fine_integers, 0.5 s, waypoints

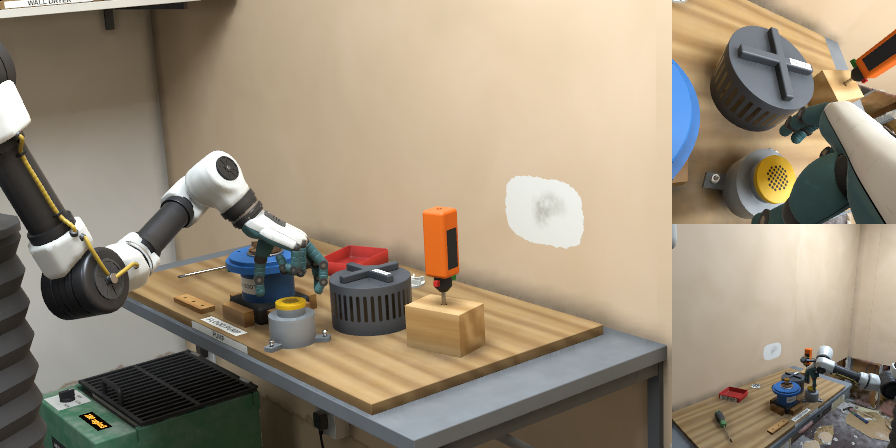R 451 -399 111, 0 0 -100, 44 -90 0, 82, tips 15 -1 125, 24 96 126, 6 97 125, -10 40 66, -21 39 59. Base. Camera -1123 -1270 640, 87 43 -23, 43 -90 -7
45150,-39913,11074,-30563,-7097,28,8196,1482,-57,12501,2378,9587,12558,619,9690,12542,-960,4032,6562,-2128,3923,5889,0,0,0

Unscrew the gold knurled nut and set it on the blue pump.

48441,-36811,14155,-30560,-7160,61,6752,1581,1152,12488,2374,8776,12557,615,8857,12521,-960,4037,6369,-2090,3911,5746,-1,24,1
